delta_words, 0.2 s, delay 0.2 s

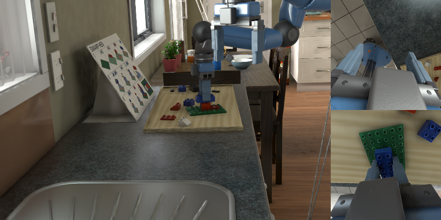R 119 379 1580, 0 100 0, -14 0 99, 30. L 157 167 1064, 0 100 0, -75 0 66, 94. Base. Camera 1342, -1 26 97, 100 6 0

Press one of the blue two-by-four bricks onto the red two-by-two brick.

R down 8 away 1 close 30 L right 0 B500500500
